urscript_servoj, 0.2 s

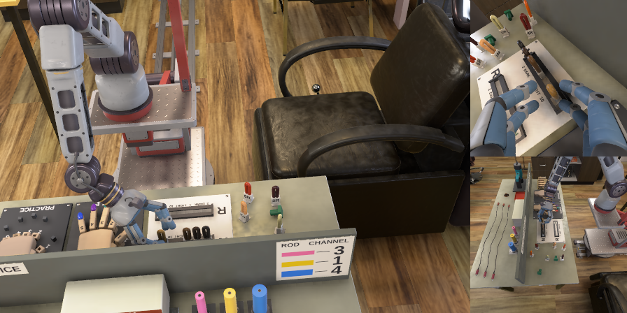R joints 4 38 121 -99 -41 138, 803 130 41, 22 64 -74, 84 -51 -20, 34, tips 18 -25 147, 18 25 147, -18 25 146, -18 -25 146. Torso joints 405. Camera 1620 322 1077, -72 1 -69, 6 100 -5
servoj([0.0652, 0.6711, 2.1080, -1.7200, -0.7191, 2.4111])
rq_move(185)
set_thumb([0.018, -0.025, 0.147])
set_index([0.018, 0.025, 0.147])
set_middle([-0.018, 0.025, 0.146])
set_ring([-0.018, -0.025, 0.146])
set_torso([0.405])

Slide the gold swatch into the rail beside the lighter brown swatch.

servoj([0.0212, 0.6703, 2.1108, -1.6795, -0.7043, 2.4103])
set_thumb([0.018, -0.026, 0.147])
set_index([0.018, 0.026, 0.147])
set_middle([-0.018, 0.024, 0.147])
set_ring([-0.018, -0.025, 0.147])
